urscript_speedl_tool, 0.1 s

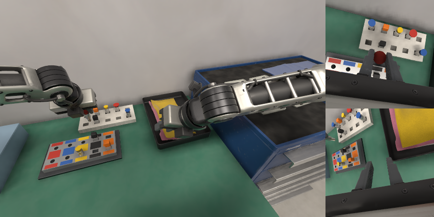R 3 336 311, -50 76 41, 87 42 26, 29. L -271 343 395, -16 84 52, 96 0 29, 24. Base. Head -20 40. Camera 466, 0 64 77, 100 0 0

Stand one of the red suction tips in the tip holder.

speedl(in_tool([0.000, 0.000, 0.000, 0.00, 0.00, 0.00]), a=5) # right
rq_move(188) # right
speedl(in_tool([-0.080, -0.114, -0.051, 0.00, 0.00, 0.00]), a=5) # left
rq_move(255) # left
set_base([0.000, 0.000, 0.00])
set_head([0.00, 0.00])
